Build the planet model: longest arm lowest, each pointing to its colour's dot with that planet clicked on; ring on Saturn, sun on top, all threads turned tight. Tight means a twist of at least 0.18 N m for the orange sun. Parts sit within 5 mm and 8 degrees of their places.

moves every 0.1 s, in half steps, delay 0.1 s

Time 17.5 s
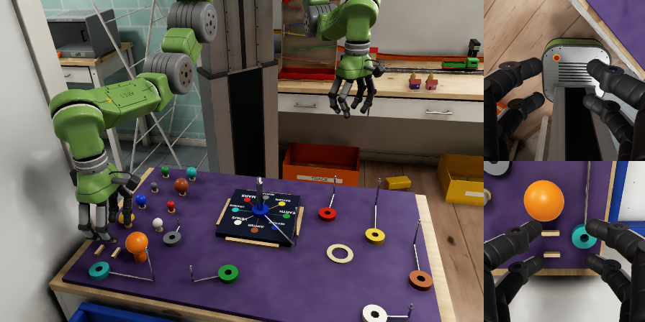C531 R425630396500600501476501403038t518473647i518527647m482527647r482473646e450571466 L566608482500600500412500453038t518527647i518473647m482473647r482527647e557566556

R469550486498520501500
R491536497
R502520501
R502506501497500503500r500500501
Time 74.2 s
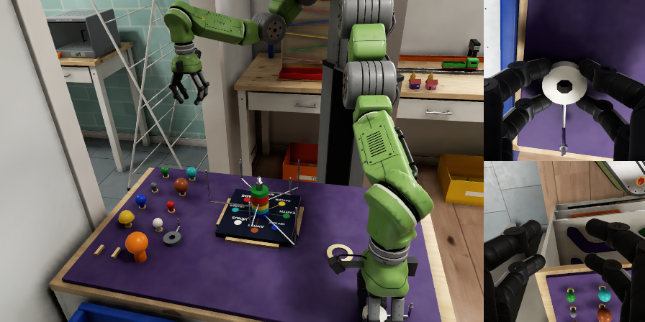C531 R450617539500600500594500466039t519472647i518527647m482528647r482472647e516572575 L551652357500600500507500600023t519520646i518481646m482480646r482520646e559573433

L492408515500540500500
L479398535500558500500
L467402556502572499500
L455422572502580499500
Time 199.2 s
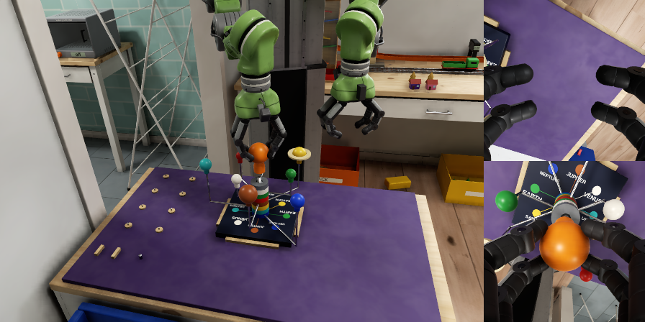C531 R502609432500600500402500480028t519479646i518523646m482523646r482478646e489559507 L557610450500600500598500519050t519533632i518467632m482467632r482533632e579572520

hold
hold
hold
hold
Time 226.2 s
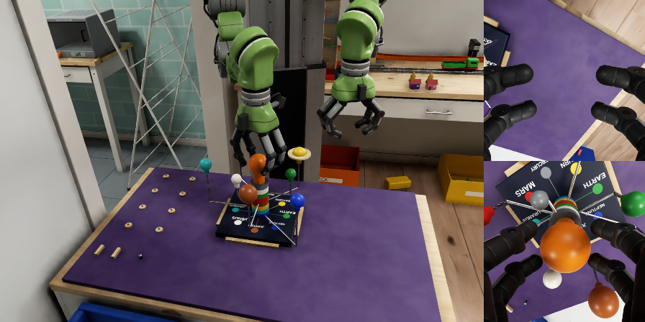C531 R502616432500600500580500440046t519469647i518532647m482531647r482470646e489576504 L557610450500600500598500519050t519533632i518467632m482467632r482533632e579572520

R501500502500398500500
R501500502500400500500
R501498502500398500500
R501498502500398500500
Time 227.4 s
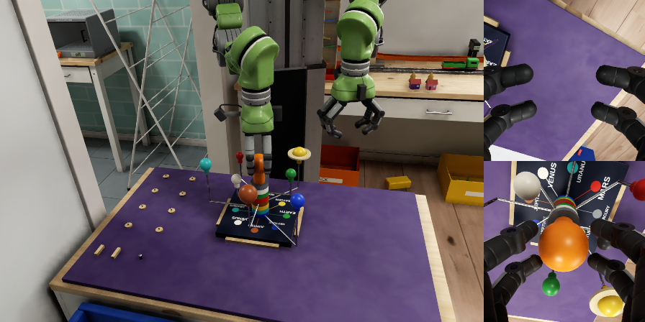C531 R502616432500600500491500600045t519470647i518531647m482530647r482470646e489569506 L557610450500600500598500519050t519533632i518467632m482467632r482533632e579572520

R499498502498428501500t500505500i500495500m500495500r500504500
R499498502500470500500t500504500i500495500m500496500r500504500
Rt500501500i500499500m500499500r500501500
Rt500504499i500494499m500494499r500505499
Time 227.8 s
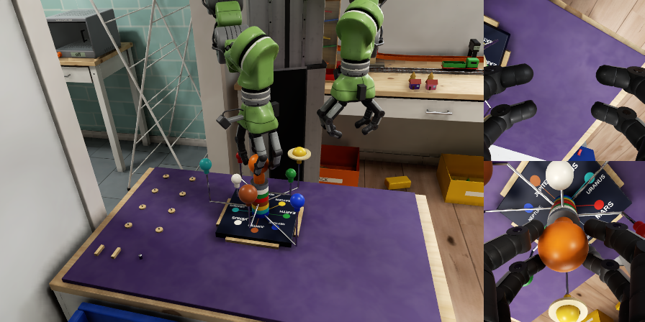C531 R502616432500600500451500587034t519475647i518525647m482525647r482474646e489567507 L557610450500600500598500519050t519533632i518467632m482467632r482533632e579572520

R501500504t500507498i500490497m500489497r500510498
R501500504500534500500t500511496i500484494m500484494r500516495
R501498502500578500500t500511496i500486495m500485495
R501498502500604500500t499512496i500485495m500484495r500517495
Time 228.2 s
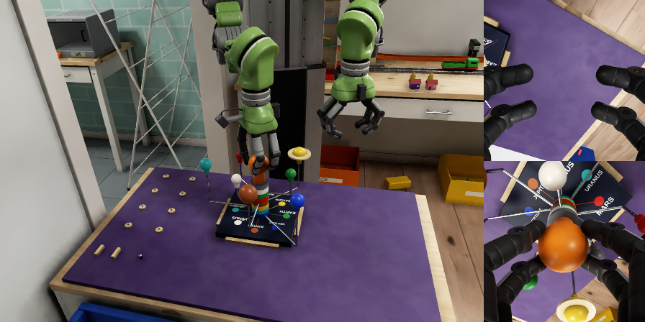C531 R502616432500600500468500595030t519476646i518522646m482522646r482476646e489568506 L557610450500600500598500519050t519533632i518467632m482467632r482533632e579572520

R501498502498610501500t499514495i500482493m500482493r500519493
R501498502498610501500t499515494i500480492m500479492r500521492
R499498502500610500500r500521492
R499498502500612500500t500515495
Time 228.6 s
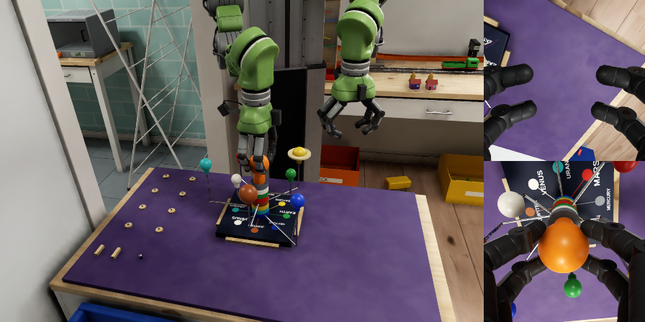C531 R502616432500600500547500588029t519477646i518522645m482522646r482477646e489571506 L557610450500600500598500519050t519533632i518467632m482467632r482533632e579572520

R499498502500612500500
R499498504500610500500
R499498504500610500500
R499498504500610500500
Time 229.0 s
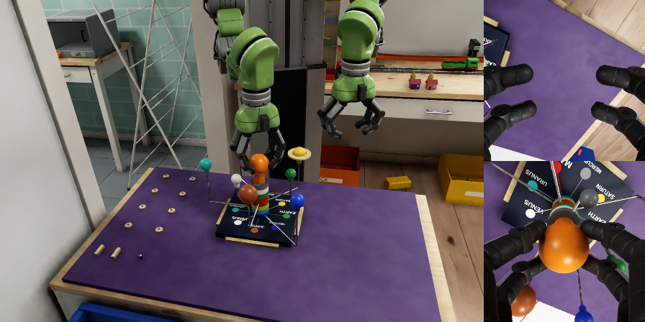C531 R502616432500600500597500524029t519477646i518522645m482522646r482477645e489574505 L557610450500600500598500519050t519533632i518467632m482467632r482533632e579572520

R499498504500612500500
R499498504500612500500
R499498504500610500500
R499498504499610498500
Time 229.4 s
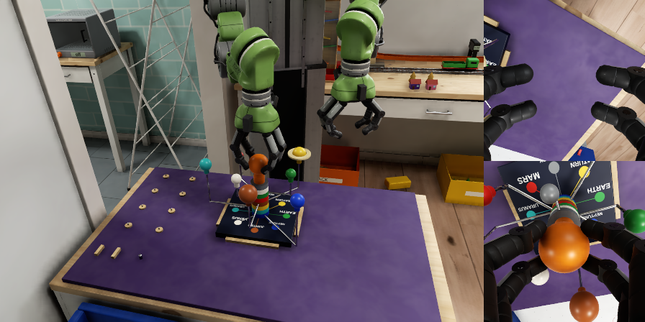C531 R502616432500600500588500453029t519478646i518522645m482522646r482477645e489576505 L557610450500600500598500519050t519533632i518467632m482467632r482533632e579572520

R499498504499610498500
R499498504500580500500
hold
R501498502500500500500
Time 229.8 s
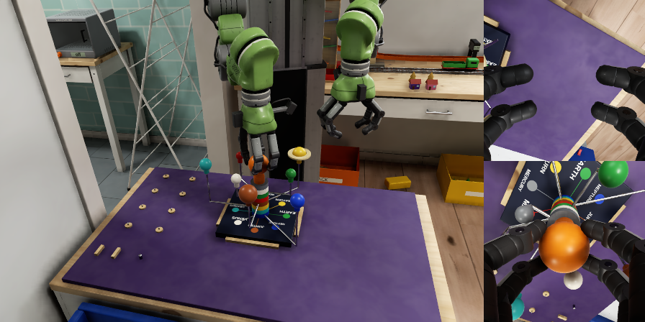C531 R502616432500600500532500405029t519477646i518522645m482523646r482478645e490578504 L557610450500600500598500519050t519533632i518467632m482467632r482533632e579572520

hold
hold
hold
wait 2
R499496504
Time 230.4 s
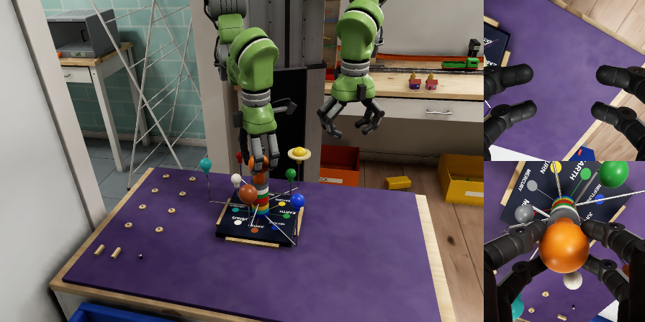C531 R502616432500600500535500406028t519478646i518522645m482522646r482477645e490578504 L557610450500600500598500519050t519533632i518467632m482467632r482533632e579572520

R499496504500506500500
R499496504500528500500
R499494504500550500500
R499496504500540500500
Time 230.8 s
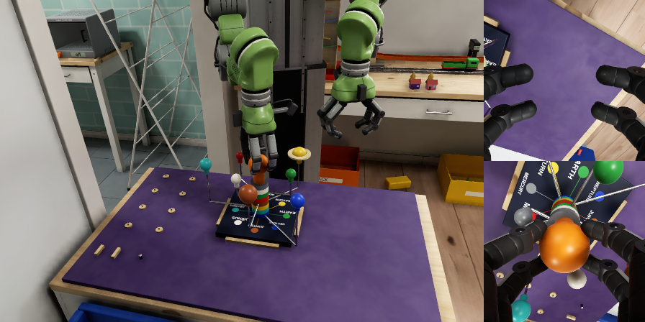C531 R502616432500600500523500403029t519478646i518522645m482523646r482478645e490578504 L557610450500600500598500519050t519533632i518467632m482467632r482533632e579572520

Rm500477491
hold
hold
R501498504500500500500
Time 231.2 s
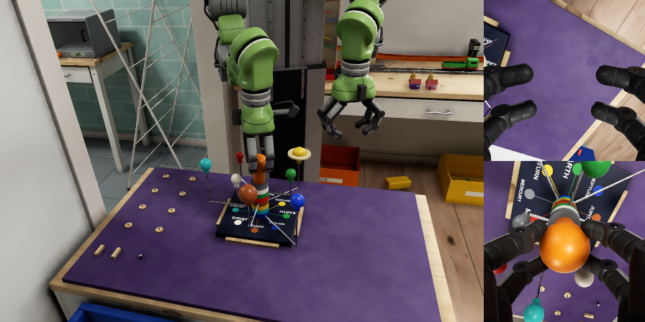C531 R502616432500600500512500401028t519478646i518522645m482523646r482478645e490579504 L557610450500600500598500519050t519533632i518467632m482467632r482533632e579572520

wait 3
Rt500509497i500487496m500486495r500512496
Rt500501500i500498500m500497500r500502500
Rt500499500i500501500m500501500r500499500
Rt500499500i500501500m500501500r500499500
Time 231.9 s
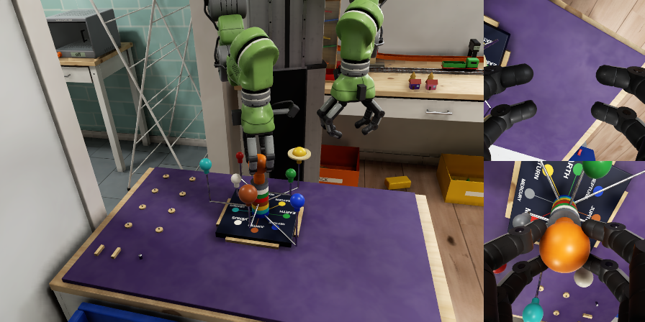C531 R502616432500600500513500401031t519477646i518523646m482524646r482477646e490579504 L557610450500600500598500519050t519533632i518467632m482467632r482533632e579572520

Rt500498500i500501500m500501500r500498500
Rt500497500i500502500m500501500r500498500
Rt500493500i500507500m500506500r500492500
Rt500493500i500509500m500508500r500492500
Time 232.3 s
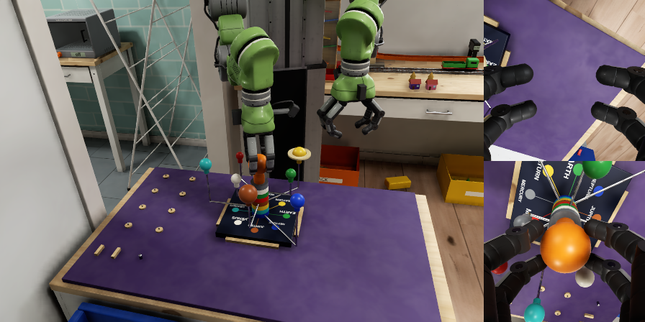C531 R502616432500600500512500401035t519475646i518526646m482526646r482475646e490579504 L557610450500600500598500519050t519533632i518467632m482467632r482533632e579572520

Ri500507500
Ri500503500m500503500
R498492501500502500500r500499500
R499478502500504500500t499499501r500500501
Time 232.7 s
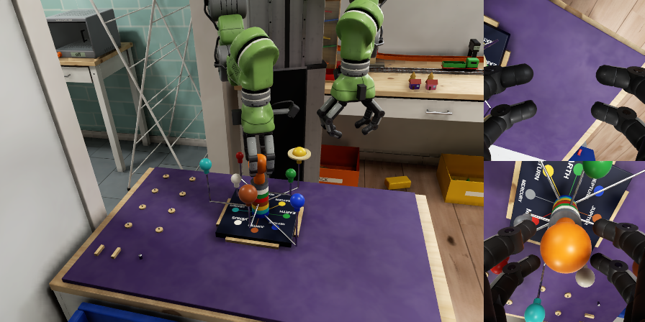C531 R502616432500600500512500401050t519468646i518533646m482534646r482467646e490579504 L557610450500600500598500519050t519533632i518467632m482467632r482533632e579572520

R500464506r500500501
R497448520
R493442540
R489442568
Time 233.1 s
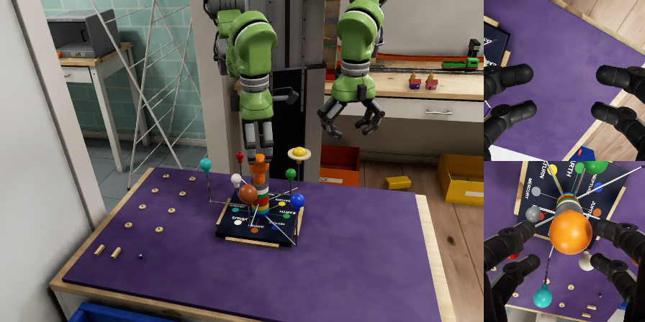C531 R501608434500600500510500401050t518467647i518533646m482534646r482467647e489574504 L557610450500600500598500519050t519533632i518467632m482467632r482533632e579572520

R486448588
R485466596e484458594 Le499502498
R486482586
R490492557
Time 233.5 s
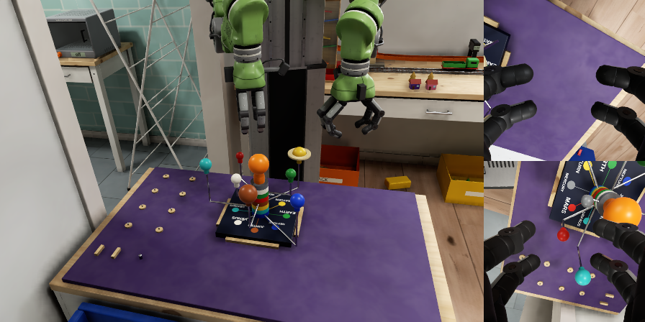C531 R498599453500600500510500401050t518467647i518533646m482534646r482467647e486564522 L557609451500600500598500519050t519533632i518467632m482467632r482533632e579573520

R495500531
R500500513
R501500504e497482511
hold
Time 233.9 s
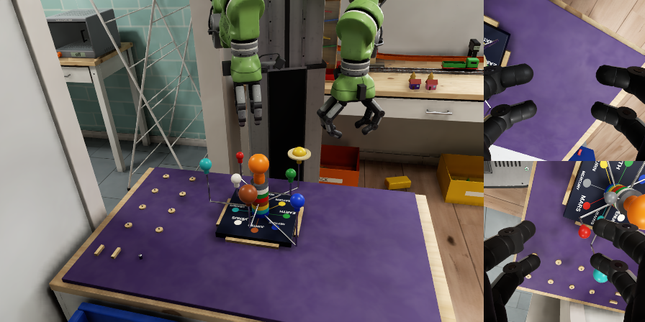C531 R497598459500600500510500401050t518467647i518533646m482534646r482467647e485563530 L557610450500600500598500519050t519533632i518467632m482467632r482533632e579573519

hold
hold
hold
hold
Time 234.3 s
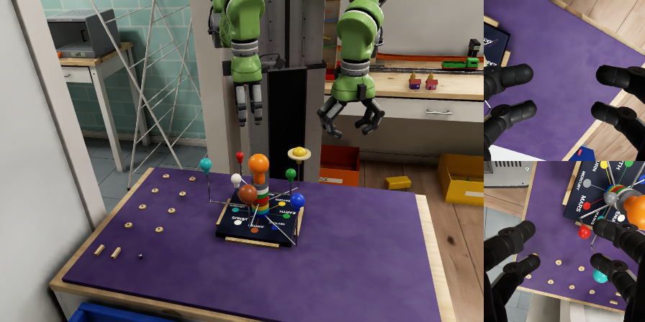C531 R497598459500600500510500401050t518467647i518533646m482534646r482467647e485563530 L557610450500600500598500519050t519533632i518467632m482467632r482533632e579573519

hold
hold
Re498492507
hold
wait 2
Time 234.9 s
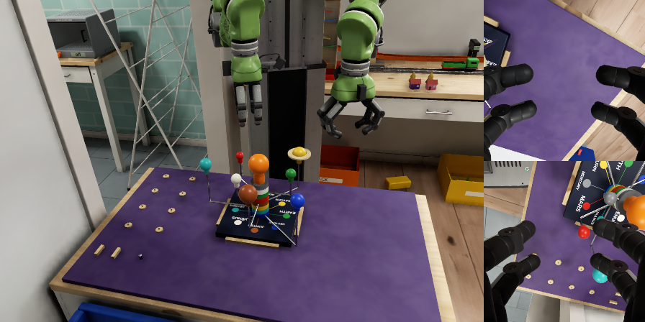C531 R497598459500600500510500401050t518467647i518533646m482534646r482467647e485562530 L557610450500600500598500519050t519533632i518467632m482467632r482533632e579573519

hold
hold
hold
hold
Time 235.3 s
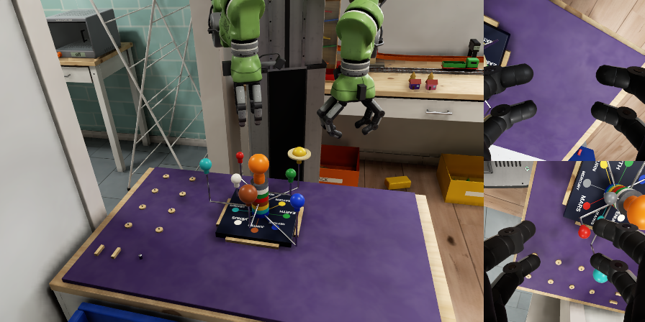C531 R497598459500600500510500401050t518467647i518533646m482534646r482467647e485562530 L557610450500600500598500519050t519533632i518467632m482467632r482533632e579573519

done
